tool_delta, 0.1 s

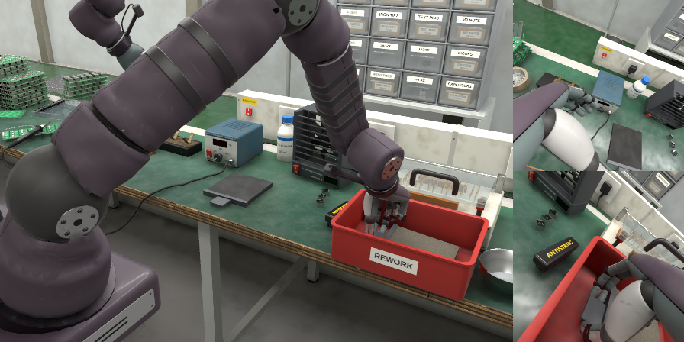R 249 547 866, -1 100 1, 53 0 85, 34, tips 16 15 140, 24 64 140, 6 64 140, -9 37 58, -23 36 52. L -211 316 1172, 67 66 -33, -7 -38 -92, 114, tips 15 24 137, 21 -109 141, 4 -109 141, -13 -110 136, -28 -111 118. Camera 577, 0 42 91, 100 0 0

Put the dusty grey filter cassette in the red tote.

R499500511500500500485t501524495i498488496m500488495r500500500l500500500 L500500500500500500500
